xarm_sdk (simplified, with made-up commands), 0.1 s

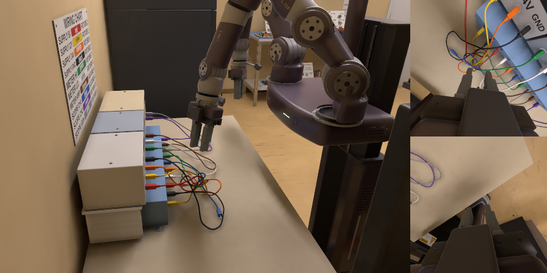R 170 -413 962, 2 17 -98, -48 -86 -16, 30. L 421 80 979, 20 16 -97, 63 -78 0, 30. Base. Camera 551 933 1415, -15 -89 -43, -99 16 1
right.set_servo_cartesian([170.0, -413.2, 962.1, -170.5, 3.5, -28.3])
right.set_gripper_position(270)
left.set_servo_cartesian([420.9, 79.9, 979.1, -179.8, -14.7, 38.9])
left.set_gripper_position(270)
base.move(0.0, 0.0, 0.0)

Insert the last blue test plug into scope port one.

right.set_servo_cartesian([170.0, -413.3, 962.1, -170.5, 3.4, -28.3])
left.set_servo_cartesian([382.0, 109.5, 965.1, -178.1, -15.7, 55.1])
base.move(0.2, 0.0, 0.0)
